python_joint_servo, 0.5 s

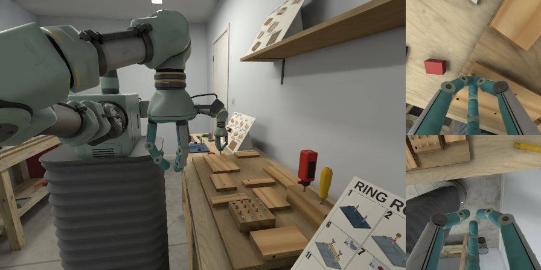R joints 23 102 9 129 -112 137 -63, 251 -419 315, 0 0 -100, -59 -81 0, 16, tips 0 -16 147, 14 8 146, -14 8 146. L joints 89 52 -99 72 -117 97 -37, 560 416 77, -1 0 -100, 88 -47 0, 0, tips 0 7 147, 6 -3 147, -5 -4 148. Torso joints 404. Base. Camera 251 -808 462, 15 96 -22, 99 -16 -1
right.servo_j([0.410, 1.778, 0.163, 2.248, -1.947, 2.390, -1.108])
right.gripper.move(0.016)
right.move_thumb(0.000, -0.016, 0.147)
right.move_index(0.014, 0.008, 0.146)
right.move_middle(-0.014, 0.008, 0.146)
left.servo_j([1.552, 0.900, -1.724, 1.257, -2.037, 1.688, -0.649])
left.gripper.move(0.000)
left.move_thumb(0.000, 0.007, 0.147)
left.move_index(0.006, -0.003, 0.147)
left.move_middle(-0.005, -0.004, 0.148)
torso.move(0.404)
base.move(0.000, 0.000, 0.000)

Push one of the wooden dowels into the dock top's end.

right.servo_j([0.376, 1.785, 0.184, 2.243, -1.938, 2.373, -1.100])
right.move_thumb(0.000, -0.016, 0.146)
left.servo_j([1.511, 0.888, -1.718, 1.232, -2.033, 1.648, -0.643])
left.move_thumb(0.000, 0.000, 0.144)
left.move_index(-0.003, 0.002, 0.142)
left.move_middle(0.004, 0.002, 0.143)
